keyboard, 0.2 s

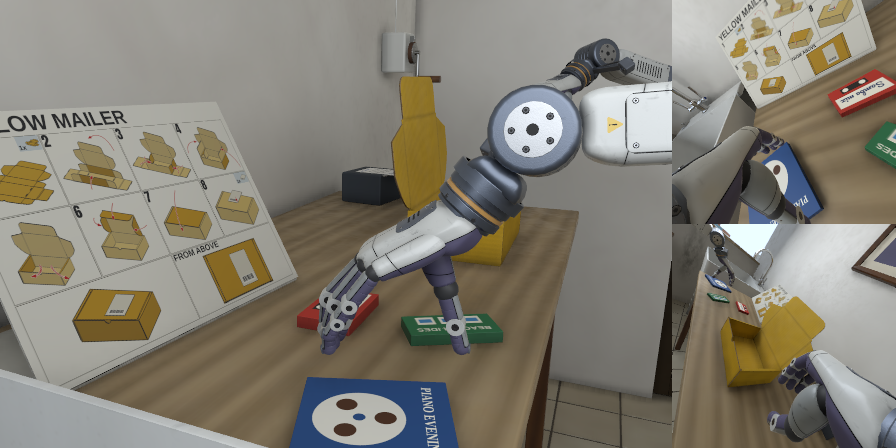R 433 106 1260, -28 95 -14, -86 -31 -41, 40, tips 15 19 124, 21 74 125, 4 74 125, -13 75 122, -28 77 109. L 58 235 514, -1 100 2, 99 2 -16, 96, tips 15 12 123, 21 -104 125, 4 -107 125, -13 -107 122, -28 -105 102. Base. Camera 1079, 0 24 97, 100 0 0

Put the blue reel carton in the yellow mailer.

R> x1 L> a15 f8 s34 q3
